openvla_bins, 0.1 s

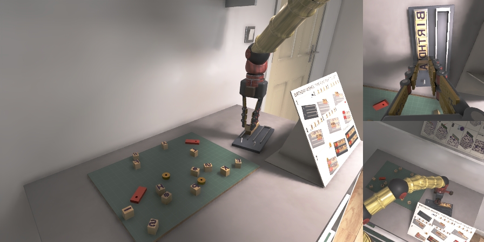R 278 10 897, 1 91 40, 83 22 -52, 23. Base. Camera 445, -1 -91 -40

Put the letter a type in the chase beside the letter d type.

128 131 129 128 128 128 38 128 128 128
